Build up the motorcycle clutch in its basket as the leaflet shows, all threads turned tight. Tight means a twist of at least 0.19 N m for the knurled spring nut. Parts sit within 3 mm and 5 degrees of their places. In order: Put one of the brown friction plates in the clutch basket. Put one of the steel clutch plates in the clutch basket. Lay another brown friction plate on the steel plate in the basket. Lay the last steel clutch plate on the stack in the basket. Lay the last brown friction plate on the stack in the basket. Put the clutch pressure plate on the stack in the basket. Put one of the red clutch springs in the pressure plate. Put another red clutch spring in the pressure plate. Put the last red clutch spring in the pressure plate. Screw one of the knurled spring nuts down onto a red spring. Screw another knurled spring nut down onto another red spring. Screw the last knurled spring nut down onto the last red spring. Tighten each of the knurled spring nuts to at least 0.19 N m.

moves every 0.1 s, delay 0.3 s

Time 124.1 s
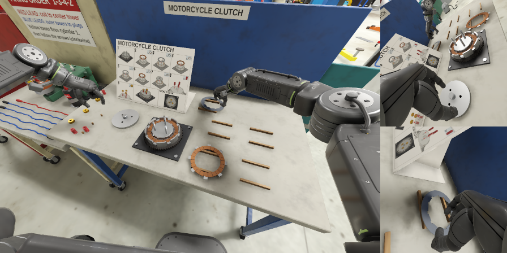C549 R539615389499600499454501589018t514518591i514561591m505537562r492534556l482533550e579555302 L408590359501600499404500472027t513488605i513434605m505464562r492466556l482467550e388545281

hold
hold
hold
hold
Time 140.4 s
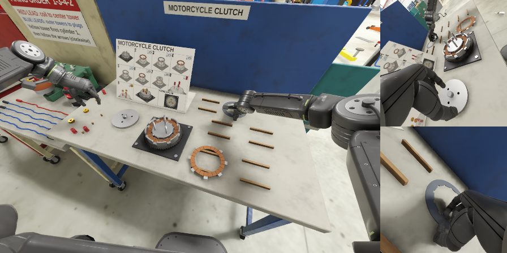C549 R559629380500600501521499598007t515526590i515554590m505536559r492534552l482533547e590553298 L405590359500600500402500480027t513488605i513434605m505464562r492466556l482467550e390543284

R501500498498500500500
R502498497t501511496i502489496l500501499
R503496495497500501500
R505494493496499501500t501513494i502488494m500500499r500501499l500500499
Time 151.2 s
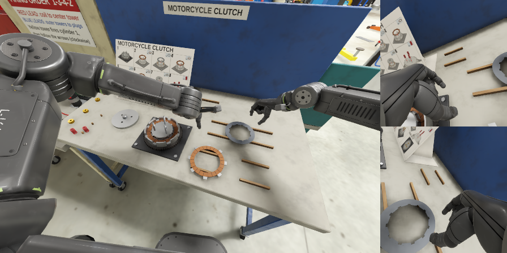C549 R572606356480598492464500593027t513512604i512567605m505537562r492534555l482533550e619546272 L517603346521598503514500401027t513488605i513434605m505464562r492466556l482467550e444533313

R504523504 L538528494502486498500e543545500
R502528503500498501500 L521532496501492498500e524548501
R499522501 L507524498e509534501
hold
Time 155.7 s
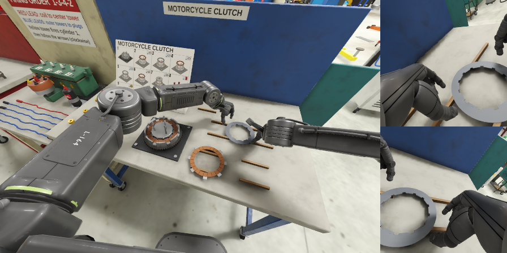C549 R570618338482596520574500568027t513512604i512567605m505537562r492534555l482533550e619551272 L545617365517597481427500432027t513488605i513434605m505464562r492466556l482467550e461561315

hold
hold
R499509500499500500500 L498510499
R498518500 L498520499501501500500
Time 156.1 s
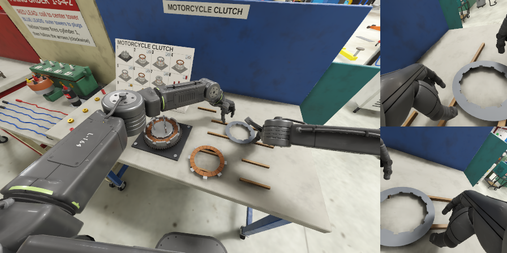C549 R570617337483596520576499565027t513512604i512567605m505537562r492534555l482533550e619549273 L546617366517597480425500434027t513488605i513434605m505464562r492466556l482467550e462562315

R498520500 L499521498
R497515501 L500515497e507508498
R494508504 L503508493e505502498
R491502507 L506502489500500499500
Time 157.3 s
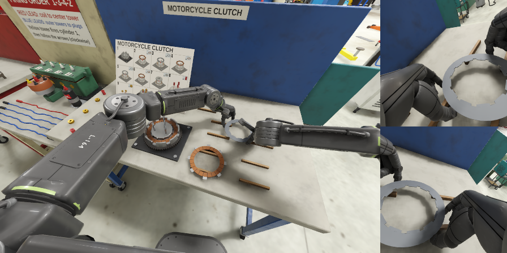C549 R565618340483597519576500565028t511511604i512567605m505537562r492534555l482533550e614549278 L545618363517597481424500435028t511489605i512433605m505464562r492466556l482467550e459562315

R450468497500499500500t503502500e450447523 L449468494499499500500e450481496
R448471497500498500500i501498500e447452520 L447471494t504499500e450485493
R446477497e442459518 L445478494500499500500e450489489
R443482498500498500500i502498500e443471516 L443483494500499500500e450493486
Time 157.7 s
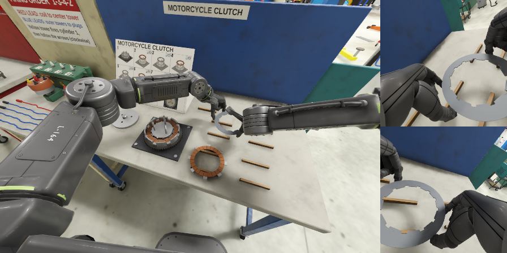C549 R550606339483597519575500566028t511511604i512567605m505537562r492534555l482533550e601530286 L529606362517597481425501434028t511489604i512433605m505464562r492466556l482467550e441553315

R442488498500498500500t504502500e440476514 L441489494499498500500t503498500i501502500e452496483
R441491497500498500500t504503500e443485512 L441491495499498500500t503498500
R442492497500498500500i501498500e447493511 L441493494
R442493497500498500500e451501510 L442493494500499500500
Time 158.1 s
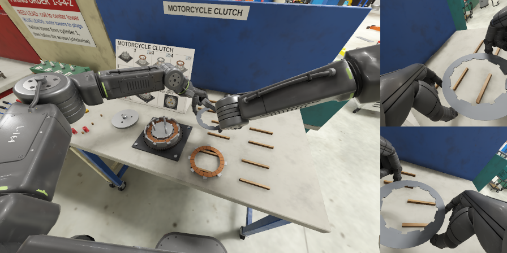C549 R530599338483597519574500568028t511511604i513567605m505537562r492534555l482533550e581517292 L509599361518597482427501432028t512489604i512433605m505464562r492466556l482467550e423549310

R443494497500498501500t504503500e457508511 L444494494500498500500i501503500
R445495497500498501500e460513511 L445495494t503498500
R447495497500498501500t505503501i500497501e464519511 L448496494499499501500
R450497497500498501500 L450498494499499501500
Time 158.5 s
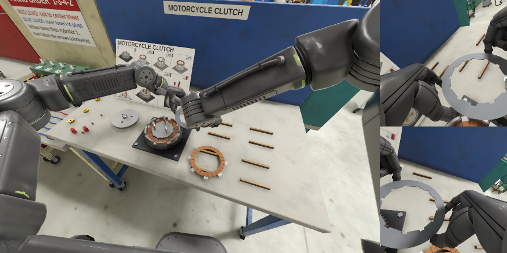C549 R510597337483597518572500569028t512512604i513567605m505537562r492534555l482533550e563516296 L488597360519597483428501430028t512489604i512433605m505464562r492466556l482467550e407549302

R454501498500498501500 L454502495499498501500t503497500
R460507498501497501500i500497500 L460507495500498500500t504497500
R474518499501496501500t505504500 L473518495500497500500
R488528500501496501500i500498499e491526508 L487528495500496500500
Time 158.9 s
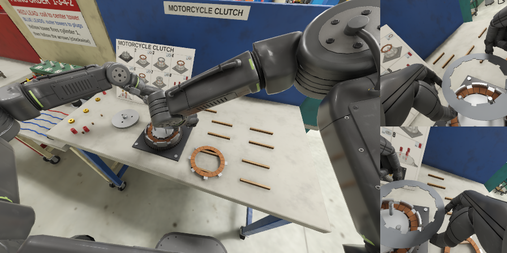C549 R492596337482597517571500571028t512511605i513567606m505537562r492534555l482533550e550522299 L469597358519597482430501429027t512489604i512433605m505464562r492466556l482467550e397551293

R498530502500496500500t505504499i501498499e500530510 L497531496500496501500
R502526502500497500500e503528509 L501527497500497501500
R502516501e502517505 L501516497
R501507499501499501500 Lt504497500
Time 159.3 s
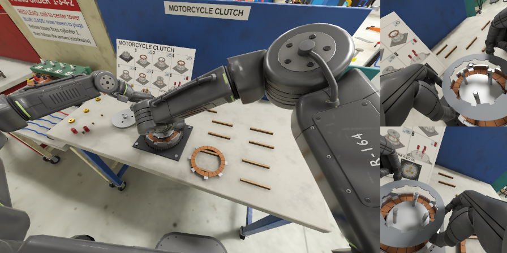C549 R485605337481597517567500574027t512512605i512567605m505537562r492534555l482533550e545530301 L462605358520597483433501426027t512488604i512433605m505464562r492466556l482467550e393554289

R500501499
hold
R500499500500500500500
hold
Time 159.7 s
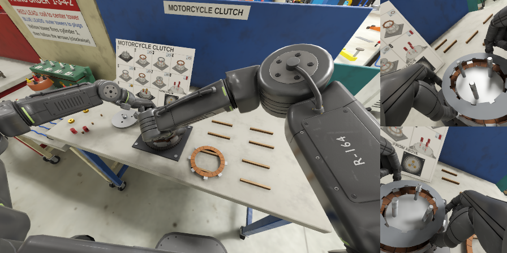C549 R485609337480597517566500575027t513512604i513567605m505537562r492534555l482533550e545534302 L461609357520597484434501425027t513488604i512433605m505464562r492466556l482467550e393555289

hold
R502502499 L503502498t503497500i502503500
R503505498500501500500 L504505498
R504508498 L503508499500501500500
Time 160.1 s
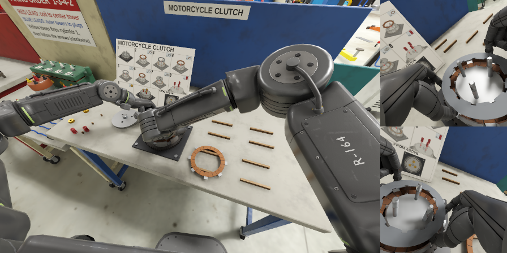C549 R485609337481597516566500575027t513512604i513567605m505537562r492534555l482533550e545534302 L461609357520597484434500425027t513488604i512433605m505464562r492466556l482467550e393555288

R503508498 L502509499
R503506497 L500506500t502498500
Rt503502500 L499502500i500503500
R503500497 L498500500
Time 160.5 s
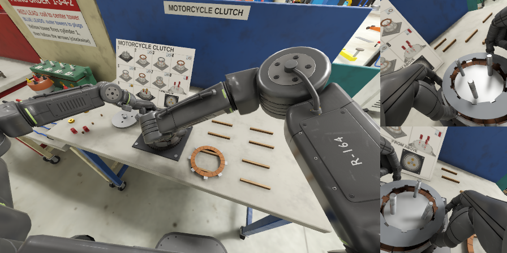C549 R486612337481597516566500575026t514513604i513566605m505537562r492534555l482533550e545535303 L462612357520597483434500425026t514487605i514433605m505464562r492466556l482467550e394557289

R503499497i500500501 Lt499500500
R503499497t500500501i499501500 L499499501t499501500i500501500
R503498497 L499498501t498502500i499500500
Rt499499500 Li499499499
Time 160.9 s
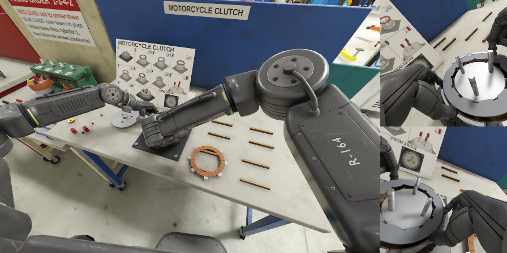C549 R487613336481597516566500575024t516514604i513565605m505537562r492534555l482533550e546536303 L461613358520597483434500425024t515486605i513436605m505464562r492466556l482467550e394557289

R502499498t498499500i500501500 Li499499500
Rt497498499 L500499499t499501500i500499500
Li500499500
Li500499500
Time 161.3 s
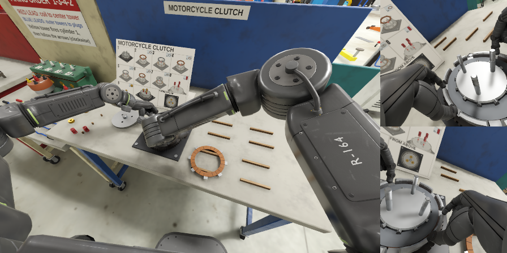C549 R487612335481597517566500575025t515513605i512566605m505537562r492534555l482533550e546535303 L461613358520597483434500425026t513487605i513435605m505464562r492466556l482467550e394557289

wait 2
R502499499 L502499499
R503499499 L503499498
hold
R502500498
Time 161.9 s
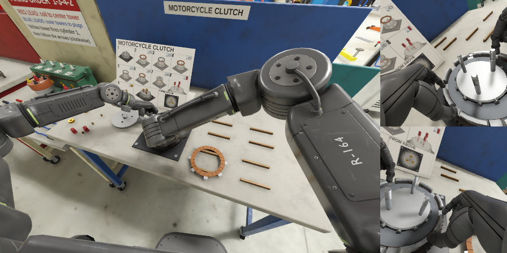C549 R487612335481597516566500575027t513512604i512567605m505537562r492534555l482533550e547535303 L461613358520597483434500425027t513488605i513433605m505464562r492466556l482467550e394557289

hold
hold
L501499499
R501495499 L501494499
R503481497e503484496 L499480501e501491500
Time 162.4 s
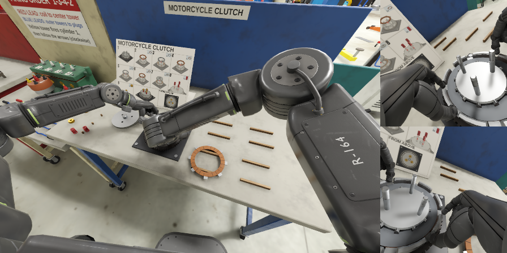C549 R488613335481597516566500575027t513512604i512567605m505537562r492534555l482533550e547535303 L461613358520597483434500425027t513488605i513433605m505464562r492466556l482467550e394557289

R506467495e506472493 L496465503e499485499
R510455494500499499500e511463489 L491454503501498501500
R517453493498497498500e518462487 L483453504502497503500
R530463490496494495500e525459483 L469463509504494505500
R540475486495492494500e526457479 L459476513505492506500
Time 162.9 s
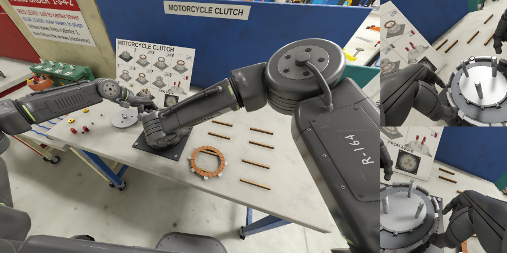C549 R489605334481597517566500575027t513512604i512567605m505537562r492534555l482533550e549527301 L460605359520597483434501425027t513488605i513433605m505464562r492466556l482467550e393553288

R542485486495492493500e521458476 L457486513505492507500
R536490488495494494500e514465477 L465491510504494506500
R522495492e506480485 L479494505
R510498496498499498500
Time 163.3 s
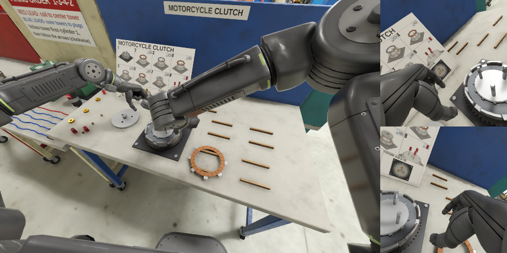C549 R500593331485598511560500580027t513512604i512567605m505537562r492534555l482533550e558511294 L448593363515598489440501420027t513488605i513433605m505464562r492466556l482467550e390549285

L499499500501499501500
hold
hold
hold
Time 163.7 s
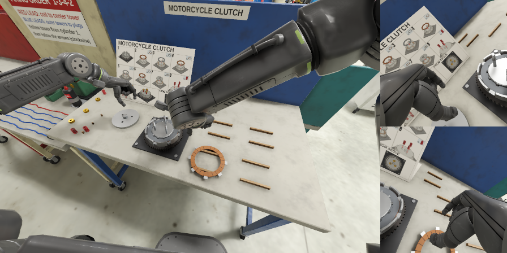C549 R507591328489599507557500582027t513512604i512567605m505537562r492534555l482533550e560506290 L440591366511599493443500418027t513488605i513433605m505464562r492466556l482467550e389549284

B499502498
B495510488
B488524472
B482537457
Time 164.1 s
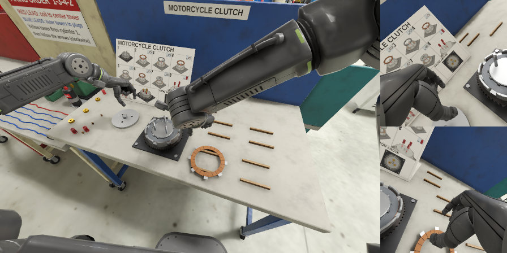C549 R507591328489599507557500582027t513512604i512567605m505537562r492534555l482533550e560506290 L440591366511599493444501417027t513488605i513433605m505464562r492466556l482467550e389549283

B478544449
B478544448
B481539455
B487528467
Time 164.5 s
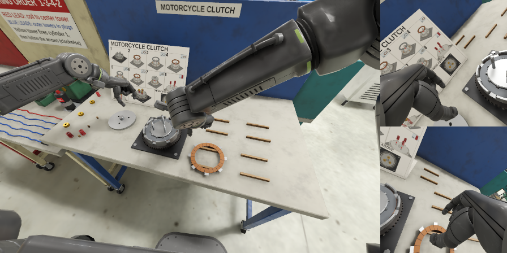C549 R507591328489599507557501582027t513512604i512567605m505537562r492534555l482533550e557506287 L440591365511599493444500417027t513488605i513433605m505464562r492466556l482467550e386548284

B494513484
hold
hold
hold
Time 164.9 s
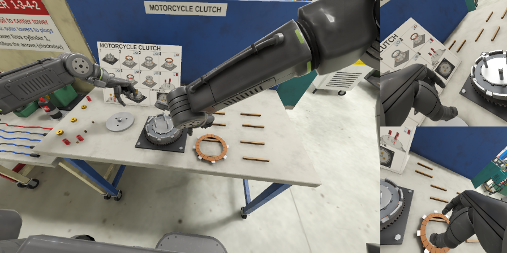C548 R508591329490599507557500582027t513512604i512567605m505537562r492534555l482533550e562506290 L441591366511599493444501417027t513488605i513433605m505464562r492466556l482467550e391549285

hold
hold
hold
hold
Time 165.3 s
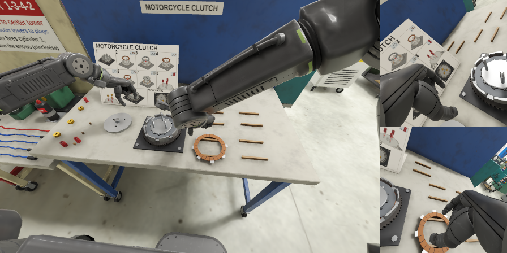C549 R507591328489599507557501582027t513512604i512567605m505537562r492534555l482533550e559506290 L440591366511599493444500417027t513488605i513433605m505464562r492466556l482467550e388548283

hold
hold
hold
hold
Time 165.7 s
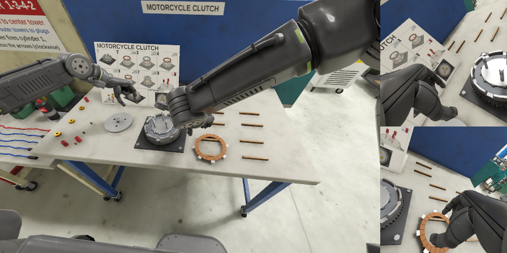C549 R507591328489599507557500582027t513512604i512567605m505537562r492534555l482533550e560506290 L440591366511599493444501417027t513488605i513433605m505464562r492466556l482467550e389548283

R509501500501495501500 L517501490500496499500
R518503502501491502500 L533503482499491498500
R526505502502487503500e538508500 L547504474498487498500
R528506503502486503500e546514501 L552504471498486497500
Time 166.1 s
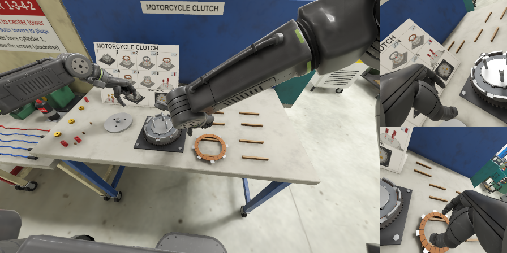C549 R507591328489599507557500582027t513512604i512567605m505537562r492534555l482533550e561506290 L441591365511599493444501417027t513488605i513433605m505464562r492466556l482467550e389548283

R528507503502485503500 L554505470499485497500
R528507503501485503500 L554507470499485496500
R529509502501485503500 L553508470499485496500
R529510502501486503500e547520490 L553510471498486496500e520499524
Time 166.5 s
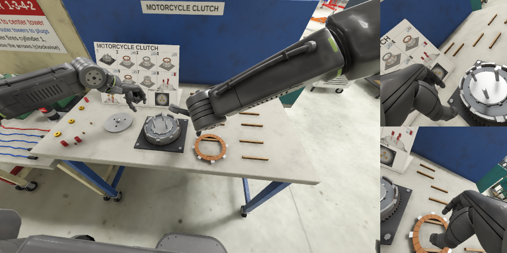C549 R515593330485599507543500590027t513512604i512567605m505537562r492534555l482533550e576509289 L457593357515599494458500409027t513488605i513433605m505464562r492466556l482467550e389548284

R530514501501487503500e551531490 L553513472499487496500e526501528
R531517501501487503500e553540488 L553516472499487497500e531504531
R532519500501488503500e553545483 L552519473499488497500e537509534
R532521499501488503500e547547480 L551521474499488497500e541512532
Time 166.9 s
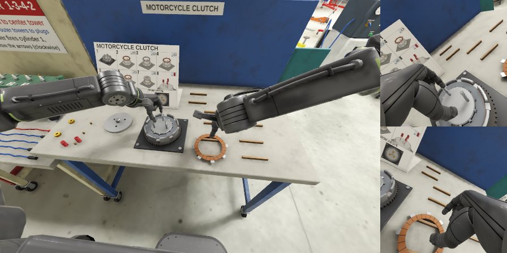C549 R526596331480598505525500597027t513512604i512567605m505537562r492534555l482533550e593516286 L476597347520598495475500403027t513488605i513433605m505464562r492466556l482467550e396547292

R529525499501490503500e539544480 L546525476499489497500e543517530
R525530500501491502500e530541483 L540529478500491497500e541521526
R517534500500494501500e519538490 L527533485500494498500
R509533499e508531498 L515533491
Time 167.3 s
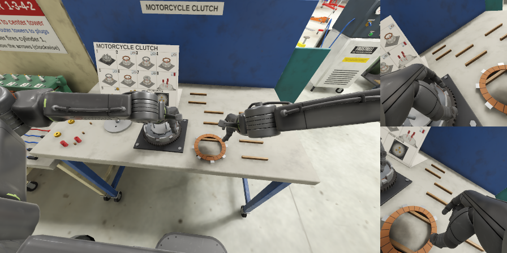C549 R536604331476597502509500600027t513512604i512567605m505537562r492534555l482533550e610532279 L495604337524597498490500401027t513488605i513433605m505464562r492466556l482467550e410551304

R503522499500499500500 L505523496500498499500
R500510499
hold
hold
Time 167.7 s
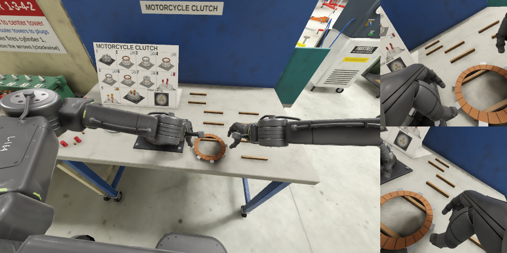C549 R542616332474597500502500600027t513512604i512567605m505537562r492534555l482533550e615544277 L504616333525597499497500400027t513488605i513433605m505464562r492466556l482467550e418559308

L500499499
hold
hold
R499499499
